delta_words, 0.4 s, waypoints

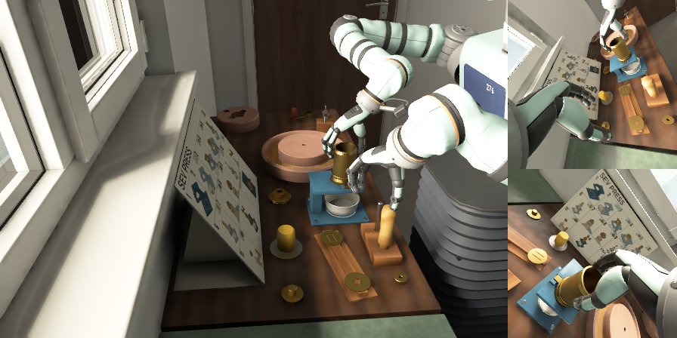R 192 485 861, 1 100 0, -100 1 -9, 58, tips 13 4 105, 18 74 105, 3 74 105. L 186 410 575, 0 100 0, 60 0 -80, 58, tips 13 -4 105, 18 -74 106, 4 -75 105. Base. Camera 661, -3 52 86, 100 5 0

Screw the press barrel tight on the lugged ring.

R right 1 down 1 away 2 ccw 49 close 1t500501500i500500500m500501500 L away 1 tipaway 0 open 1t500501500i500500500m500500500 B500500500
